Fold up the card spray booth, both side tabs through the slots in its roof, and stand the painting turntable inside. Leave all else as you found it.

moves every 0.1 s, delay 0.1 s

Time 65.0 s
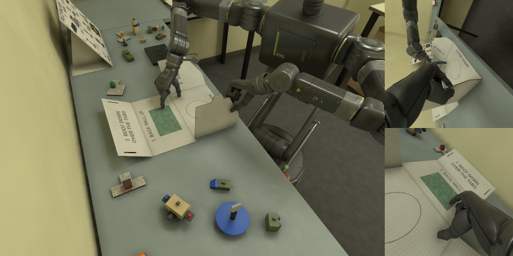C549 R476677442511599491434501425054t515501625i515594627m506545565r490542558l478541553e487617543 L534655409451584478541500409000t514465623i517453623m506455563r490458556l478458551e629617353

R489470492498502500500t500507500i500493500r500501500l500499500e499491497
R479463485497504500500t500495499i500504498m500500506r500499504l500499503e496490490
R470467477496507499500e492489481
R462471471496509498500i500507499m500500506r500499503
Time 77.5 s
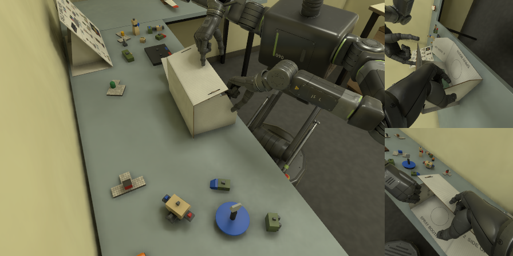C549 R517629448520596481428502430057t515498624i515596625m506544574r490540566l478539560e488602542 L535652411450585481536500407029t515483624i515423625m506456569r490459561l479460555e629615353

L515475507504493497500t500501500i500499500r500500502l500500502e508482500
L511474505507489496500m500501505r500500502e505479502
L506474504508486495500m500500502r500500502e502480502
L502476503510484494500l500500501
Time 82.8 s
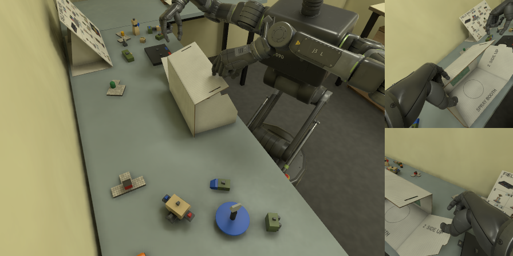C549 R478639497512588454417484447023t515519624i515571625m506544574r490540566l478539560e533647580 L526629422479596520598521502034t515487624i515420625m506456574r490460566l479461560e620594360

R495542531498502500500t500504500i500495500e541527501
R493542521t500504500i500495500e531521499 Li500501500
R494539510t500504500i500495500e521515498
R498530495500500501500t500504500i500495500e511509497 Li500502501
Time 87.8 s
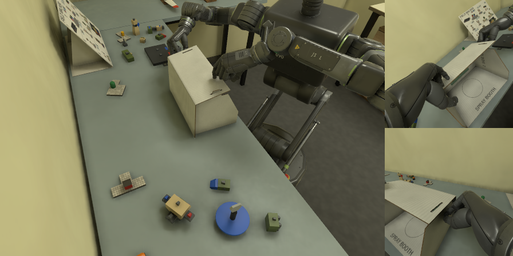C549 R488646470522575438416483449000t514539624i518550625m506544571r490540563l479540557e528648577 L527633422479596520598521502034t515487624i515419625m506456574r490460566l479461560e620595359

L501502499
L501503499
Rt500505499i500500499 L501503499
R501499498t501505499m500500498r500501498l500500499 L501502499
R502500497 L501502499
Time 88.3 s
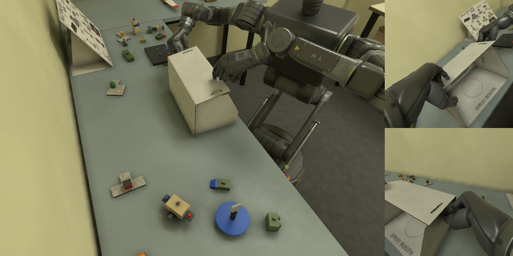C549 R488646470522575438416483449000t514538624i518549625m506544571r490541563l479540557e528648577 L527634422479596520598521502034t515487624i515420625m506456574r490460566l479461560e620596359

Rt501504498i501502500 L501502499
Ri500502500 L501503499i499501501
L501504500
Rt500505499i500501500 L502505500
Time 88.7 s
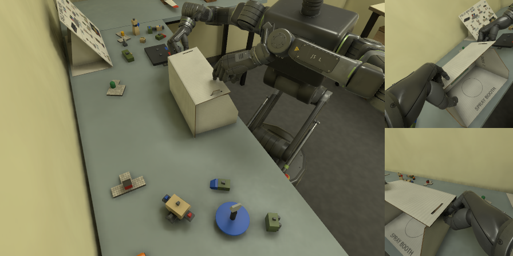C549 R488646470522575438416483449000t514538624i518549625m506544569r490541562l479540556e528648577 L527634422479596520598521502033t515487624i514420626m506456574r490460566l479461560e619597359

Rm500500499l500500499 L501505499
Rr500500499 L501504499
Li501500499
Rt501504498i500502500
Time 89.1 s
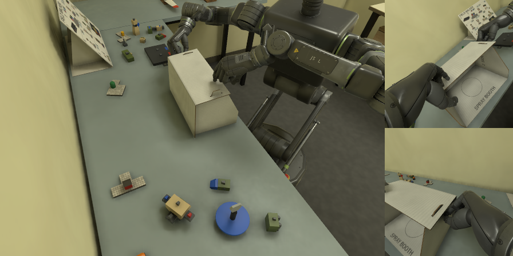C549 R488646470522575438416483449000t514538624i518549625m506544569r490541561l478540555e528648577 L527636423479596520598521502033t515487624i514420626m506456574r490460566l479461560e619597358

Ri500502500
Ri500502500
Ri500501500
hold
Ri500502500 L500501499
Ri500502500 L500503499
Rt500504499i500502500 L500506499
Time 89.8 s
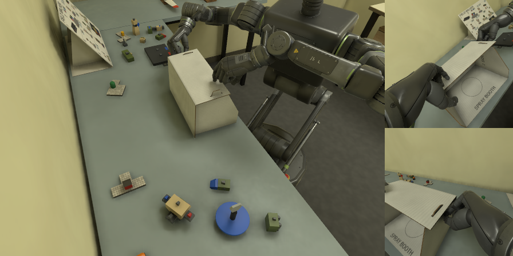C549 R488646470522575438416483449000t514538623i518549625m506544569r490541561l478540555e528648577 L527636422479596520598521502033t515487624i515420625m506456574r490460566l479461560e619598358

Ri500502500 L500509499
Ri500502500 L500510499
R500499499i500502500 L500512499
Ri500502500 L500510499i500500501e497501501
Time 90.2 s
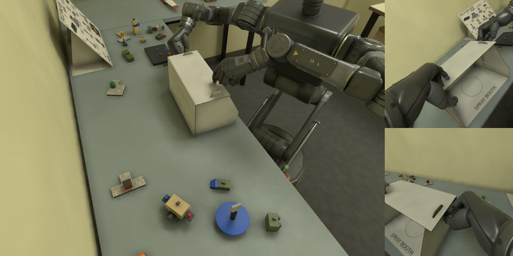C549 R489646470522575438416483449000t514538624i518549625m506544569r490541561l478540555e528648577 L527638422478595520597522502033t515487624i515420625m506456574r490460566l479461560e619599358

Ri500502500 Li500499501
Ri500502500
Ri500502500
Ri500502500
Ri500502500 Li499499501
Ri500502500
L500507499t500497500i499502500
R499499502t500498499i500507501m500500501r500500501l500500501 L500501499t500492500i500505500
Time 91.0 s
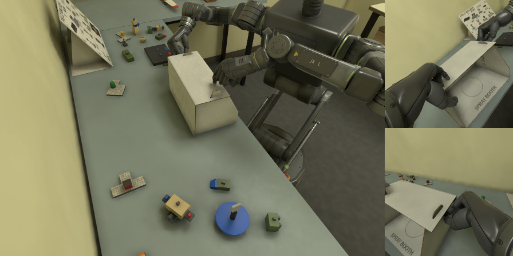C549 R489646470522575438416482449000t514538624i518549625m506544569r490541561l478540555e527648577 L527638422477595519597523502033t515487624i515420626m506456574r490460566l479461560e620599358

R498498505t500488500i499518502m500500504r500500502l500500502 L500494499t500494500
R497496508t500482500i498519501m500500505r499501503l500499504 L501482500t500496500
R498494511i497522500m500500504r499500503l501499503e506506499 L503470499t500496500i500506500
R498493513t500492500i498511499r500500502l500500502 L503465493502498500500i500506500
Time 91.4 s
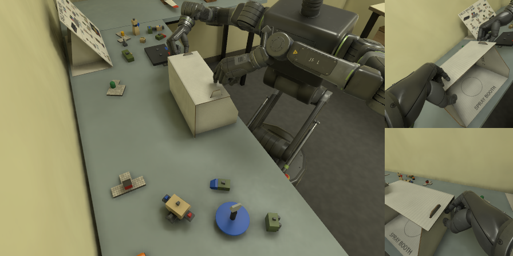C549 R487646472522575438416483449014t514525624i517565627m506543573r490542563l478539558e529650577 L527634422479596520598521502025t515480624i515425626m506456574r490460566l479461560e620595359

R498493514t501498500i499504499m500500501 L501468484504495501500i500504499
R498492514501500501500t501501500r500499501l500500501 L499477471507490502500t501488497i502513497m500500498r500500498l500500498
R498489514502500501500t501501501i500499500 L497486461509487503500t500498499i500503499m499500500r500499500l500499500e521504493
R498485512503500502500t500501501i499499500r500499501l501500500 L496492455510485503500t501493499i501508499m500500499r500500499l500500499
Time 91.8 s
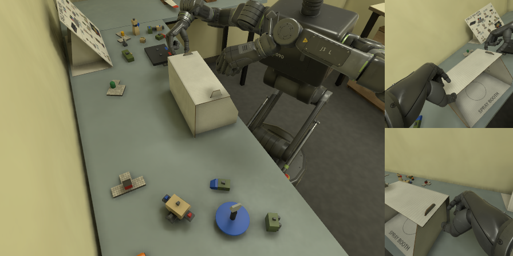C549 R486643478522576438416482449022t514521624i516572626m506543574r490541565l478539560e532651578 L527623415475594524597522513011t515472623i516435624m506456573r490460565l479461559e627594357

R499481511504500502500t500501501 L496494454511485504500t500505502i499494502m500500501r500500501l500500501
R500479510505500503500e489494498 L496495455511485504500i499495501
R500478510506500503500t500501500 L496495455511485503500t499505501
R501477509506500503500i500499500 L496495455511484503500
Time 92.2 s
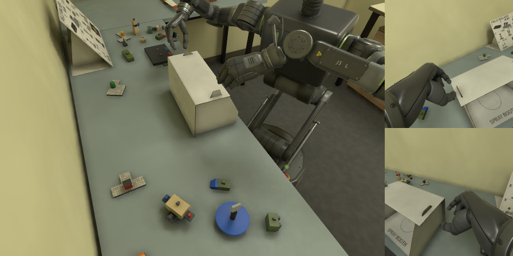C549 R485636483519580443416482448021t515522625i515572626m506543574r490540566l479539560e528648577 L525620397465588531590523536016t516475625i515432625m506456574r490460566l479461559e635599355

R501477509506500503500t500501500 L497494456511484503500
R501477508505500504500 L497495456510485504500e511505498
R501476509505500504500 L496494455510485504500
R501477508506500503500 L496494455511485504500
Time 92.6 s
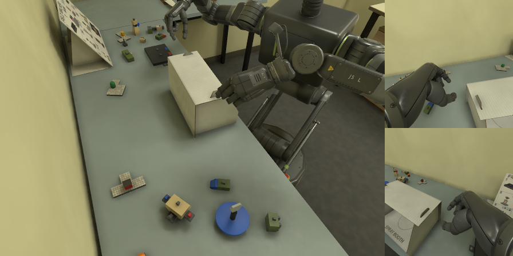C549 R485627487515585449417482447019t515523625i515571626m506543574r490540566l479539560e523643577 L523618379454581535579520557018t515476625i515431625m506456574r490460566l479461559e639601354

R502478508506500503500 L497495457511485503500
R501481507505500503500 L498496463509487503500
R501486505503500502500 L499497473506491502500
R501492503 L499497485503495501500
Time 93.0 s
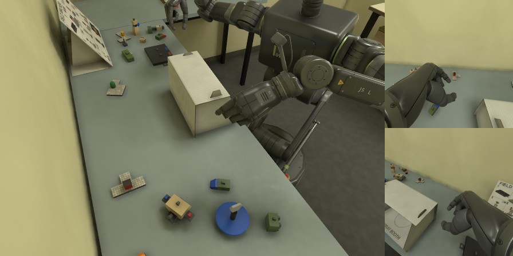C549 R485619490511589455418483446019t515523625i515571626m506543574r490540566l479539560e518638575 L521616364444574537566514573018t515476625i515431625m506456574r490460566l479461559e641604353

hold
hold
hold
hold
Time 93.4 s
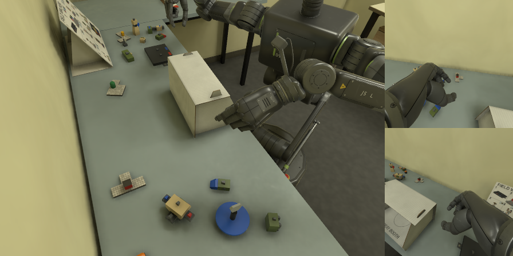C549 R485618491511589456418483446019t515523625i515571626m506543574r490540566l479539560e518638575 L520616361442573536564513576018t515476625i515431625m506456574r490460566l479461559e641604353

B499501499
B494505494
B485513484
R505497500500500501500 B475523473
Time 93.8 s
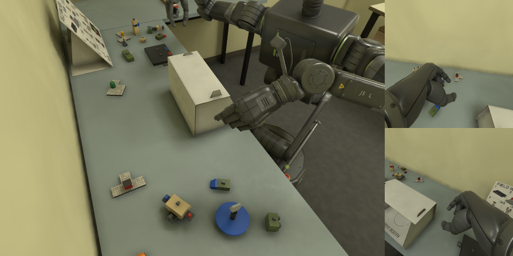C549 R487619494511589456417484447019t515523625i515571626m506543574r490540566l479539560e523638578 L520617363444574537566513574018t515476625i515431625m506456574r490460566l479461559e642604353

B467532464
B461538457
B458541454
B457542453
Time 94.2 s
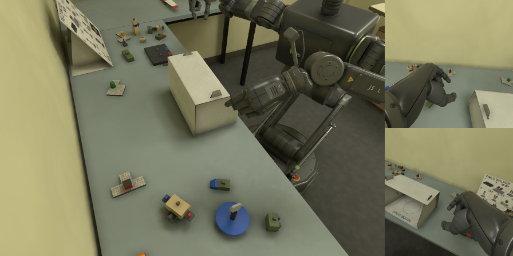C549 R515618510504589455411482458019t515523625i515571626m506543574r490540566l479539560e558638589 L531615377448573544574513565018t515476625i515431625m506456574r490460566l479461559e648604351

B460539455
B464534460
B471527469
B480519478
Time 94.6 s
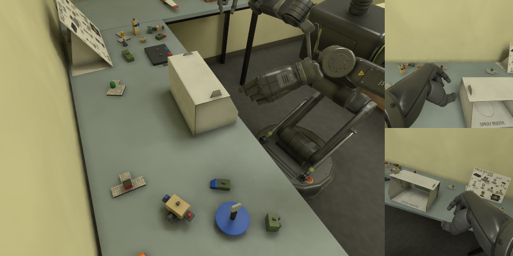C549 R541618523498589454407482469019t515523625i515571626m506543574r490540566l479539560e594638596 L541615389454573550582513556018t515476625i515431625m506456574r490460566l479461559e654604349

B491509489
hold
hold
hold
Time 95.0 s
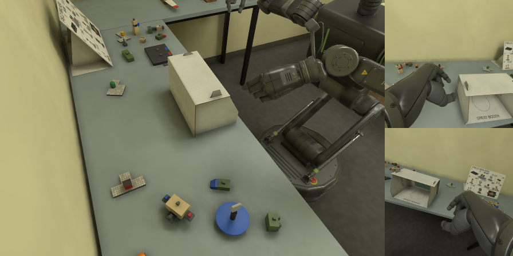C549 R543618524498589455406483471019t515523625i515571626m506543574r490540566l479539560e599638596 L541616390455573551583513554018t515476625i515431625m506456574r490460566l479461559e654604348

hold
hold
hold
hold
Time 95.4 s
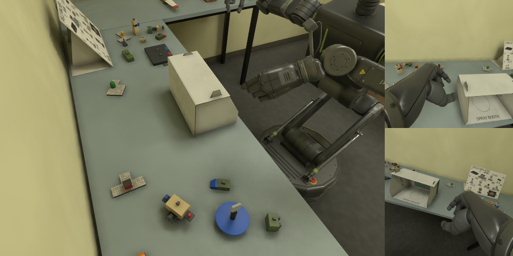C549 R544618525498589455406483471019t515523625i515571626m506543574r490540566l479539560e599638596 L542616390455573551583513554018t515476625i515431625m506456574r490460566l479461559e654604348

hold
L502502489501498500500
L503504476502495500500
L505507460503492500500
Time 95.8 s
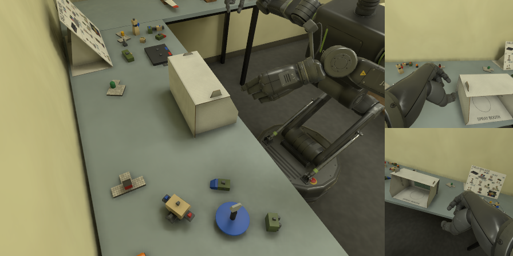C549 R544618525498589455406483471019t515523625i515571626m506543574r490540566l479539560e599638596 L542617386454573550581512557018t515476625i515431625m506456574r490460566l479461559e656605348

L505510450503491501500
L505512444503489501500e518508494
L505512445503489500500
L505511445504489500500
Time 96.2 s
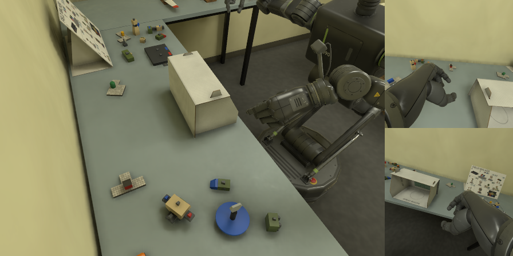C549 R544618524498589455406483471019t515523625i515571626m506543574r490540566l479539560e599637596 L543621365446570546572510568018t515476625i515431625m506456574r490460566l479461559e663608345

L505512445504489500500
L505512444504488501500
L505512445504488501500
L506512444503488501500e504504498
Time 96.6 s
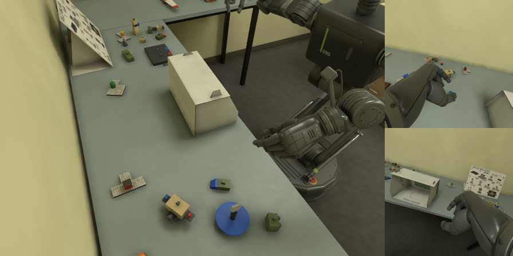C549 R544618524498589455406483471019t515523625i515571626m506543574r490540566l479539560e599637597 L545626343439568541561506579018t515476625i515431625m506456574r490460566l479461559e667613344

L505512444503489500500e501503499
L505512445503489500500e498504500
L504513447504489500500e495506501
L501519454503490501500e490507501
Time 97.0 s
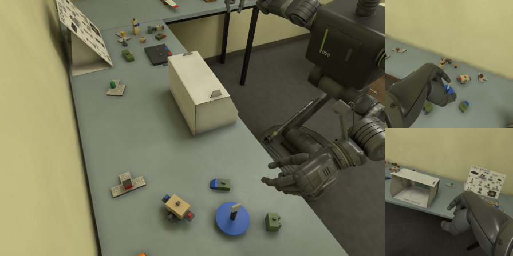C549 R544618524498589455406483471019t515523625i515571626m506543574r490540566l479539560e599638596 L546631320433566535548502588018t515476625i515431625m506456574r490460566l479461559e666614344

L497527463502491501500
L491534478502494500500
L487538492501497500500
L487534501
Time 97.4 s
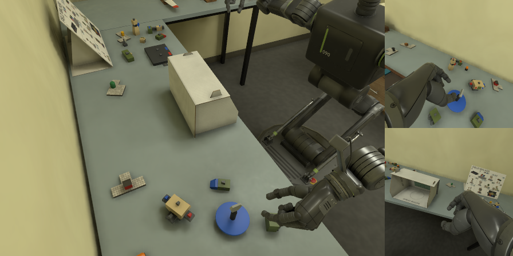C549 R544618524498589455406483471019t515523625i515571626m506543574r490540566l479539560e599638596 L543644310430564531541500591018t515476625i515431625m506456574r490460566l479461559e661620345

L491525503
L496512502
hold
L501499500500499500500
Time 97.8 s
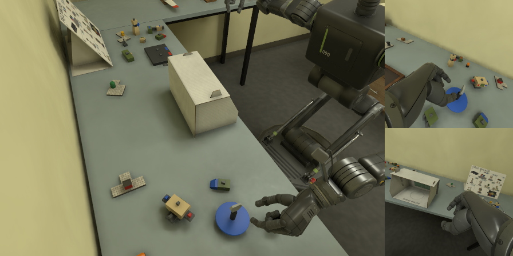C549 R544618524498589455406483471019t515523625i515571626m506543574r490540566l479539560e599638596 L540651311430564531540500591018t515476625i515431625m506456574r490460566l479461559e658623346

hold
L501499501
hold
hold
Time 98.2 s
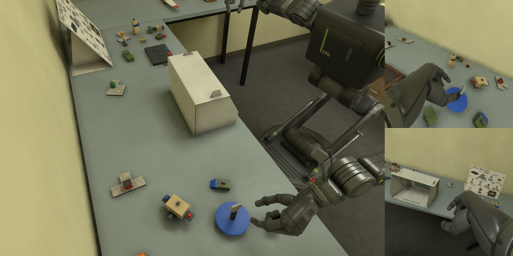C549 R544618524498589455406483471019t515523625i515571626m506543574r490540566l479539560e599638596 L540651311430564530540500592018t515476625i515431625m506456574r490460566l479461559e658623346

L500505501
L498512502
L496522504
L495526504e494508502
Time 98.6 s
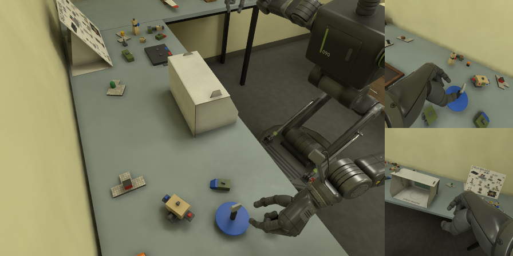C549 R544618524498589455406483471019t515523625i515571626m506543574r490540566l479539560e599638596 L539656312430564530540500592018t515476625i515431625m506456574r490460566l479461559e657625346

L493528506
L491522507
L489516507
L489511506
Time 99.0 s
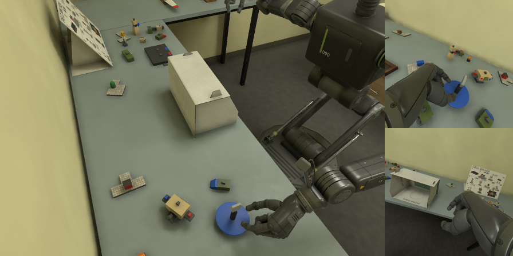C549 R544618524498589455406483471019t515523625i515571626m506543574r490540566l479539560e599638596 L536665314430564531540500592018t515476625i515431625m506456574r490460566l479461559e655627347

L488506506
L489505505
L491504504
L494503503
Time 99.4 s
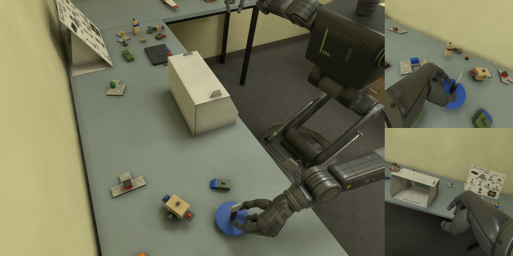C549 R544618524498589455406483471019t515523625i515571626m506543574r490540566l479539560e599638596 L531669316430564531540500592018t515476625i515431625m506456574r490460566l479461559e649630350

hold
L500499501
hold
hold
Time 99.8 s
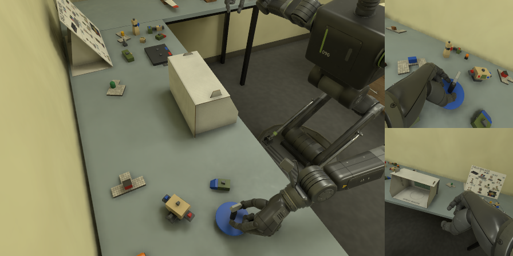C549 R544618524498589455406483471019t515523625i515571626m506543574r490540566l479539560e599638596 L530669317430564530540500592018t515476625i515431625m506456574r490460566l479461559e648630350

hold
Lt500494500i500504500
hold
Lt500494500i500504500
Lt500495500i500504500
Lt500496500i500504500
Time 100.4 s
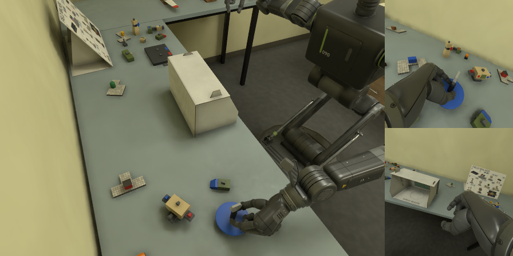C549 R544618524498589455406483471019t515523625i515571626m506543574r490540566l479539560e599638596 L530669317430564530540500592010t515470625i515434625m506456574r490460566l479461559e648630350

Lt500495500i500505500
Lt500495500i500505500
Lt500499500i500505500
Lt501494498i501506498
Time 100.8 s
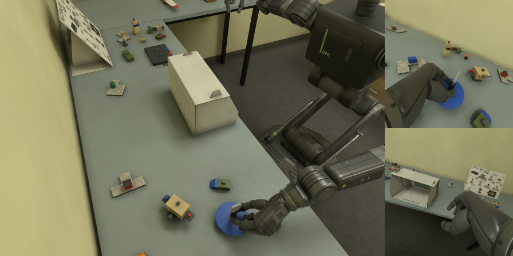C549 R544618524498589455406483471019t515523625i515571626m506543574r490540566l479539560e599638596 L530669317430564530540500592004t515466625i515439626m506456574r490460566l479461559e648630350

Lt501488496i502512496m500500497r500500497l500500498
Lt502481493i503516494l501500497
Lm500500497r500500497
L500496500t502482494i503516494m500500497r500500497l501499497
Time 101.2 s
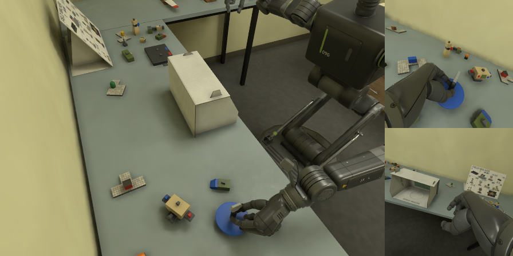C549 R544618524498589455406483471019t515523625i515571626m506543574r490540566l479539560e599638596 L530669317430564530540500592002t515465624i516440625m506456571r490460563l479461557e648630350

L500493500m500500497r500500497
L500484500i502517494m500500497r500500497l500500498
L501474500m500500497r500500497l500500498
L501462500
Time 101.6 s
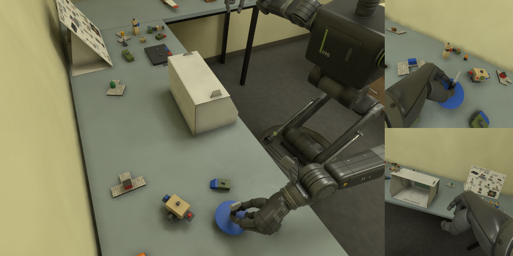C549 R544618524498589455406483471019t515523625i515571626m506543574r490540566l479539560e599638596 L530664317430564530540500592002t515465624i516440625m507456568r490460560l479460554e648628350

L502455500m500500497r500499498l500499498e502478497
L503452504e505476497
L506452510m500500497r499499498l500499498e509477496
L510460522e516481494
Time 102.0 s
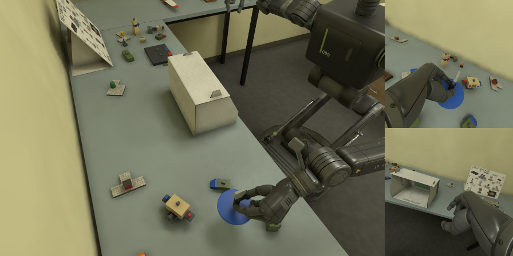C549 R544618524498589455406483471019t515523625i515571626m506543574r490540566l479539560e599638596 L530646318430564530540500592002t515465624i515440625m507456565r490459557l479459552e650619349

L516471536e525485492
L521485546500501500500m500499499r500498499e527491491
L523493552
L524498554
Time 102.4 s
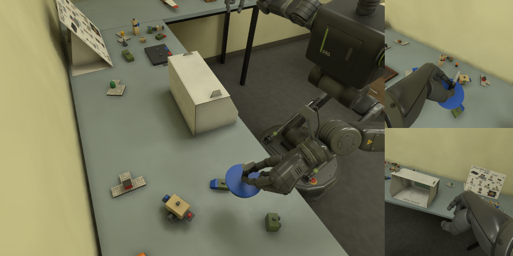C549 R544618524498589455406483471019t515523625i515571626m506543574r490540566l479539560e599638596 L537639335430564530540500592002t515465624i515440625m507455563r490458556l478459551e660615346

L524499555
L524500554
L524500554e510499498
L524499555e506497499
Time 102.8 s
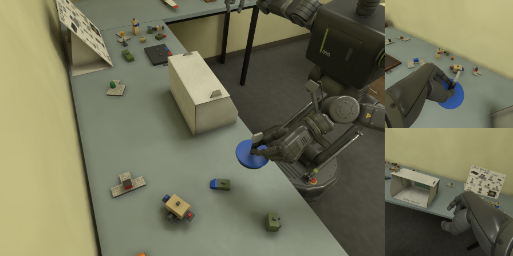C549 R544618524498589455406483471019t515523625i515571626m506543574r490540566l479539560e599638596 L546639357430564530540500592002t515465624i515440625m507455563r490457556l478459551e666616344

L524499555e501497500
L523500555e495499501
L522500555e488499503
L519500556e482497504
